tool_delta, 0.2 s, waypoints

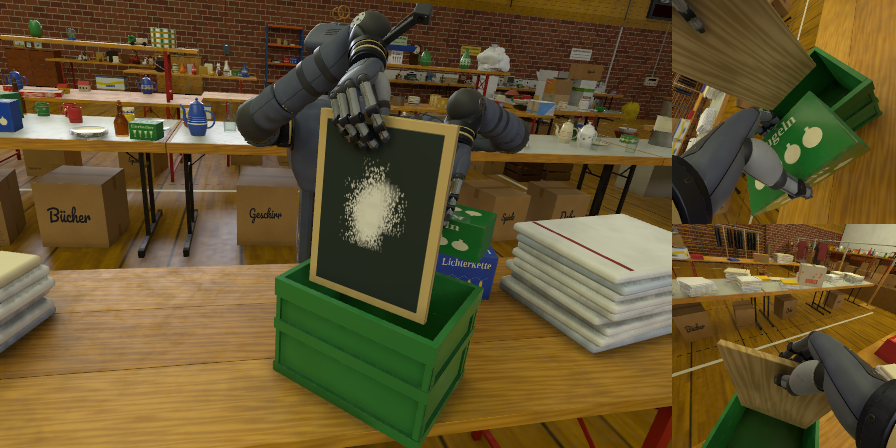R 77 110 636, 35 84 -41, -57 -15 -81, 6, tips 15 38 125, 24 59 125, 3 59 129, -13 60 122, -28 61 109. L 220 279 784, 14 99 -9, 57 -1 82, 93, tips 22 15 122, 21 -94 125, 3 -93 125, -13 -91 122, -28 -104 102. Camera 571, 3 37 93, 100 -7 0

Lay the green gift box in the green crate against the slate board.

R470504539502499501494t502529487i497484493m501489495r500499500l500500500 L500500498500500500485t496479505i500514501m501513499r501513500l500499500
